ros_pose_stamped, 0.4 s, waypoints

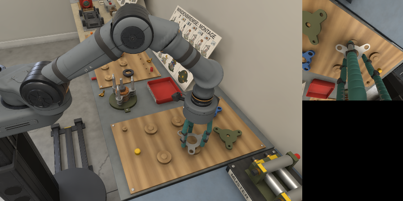R 569 -264 907, 0 0 -100, -31 -95 0, 63. Base. Camera 247 -659 1549, 27 68 -68, 93 -36 1
pose: {position: {x: 0.5690, y: -0.2640, z: 0.9068}, orientation: {x: -0.987, y: 0.159, z: -0.001, w: 0.002}}
gripper: {position: 0.0633}
base: {forward: 0.0000, left: 0.0000, turn_left: 0.000}

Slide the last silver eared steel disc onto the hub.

pose: {position: {x: 0.5073, y: -0.1342, z: 0.9742}, orientation: {x: -0.987, y: 0.159, z: 0.000, w: 0.001}}
gripper: {position: 0.0543}
base: {forward: 0.0001, left: -0.0001, turn_left: 0.000}
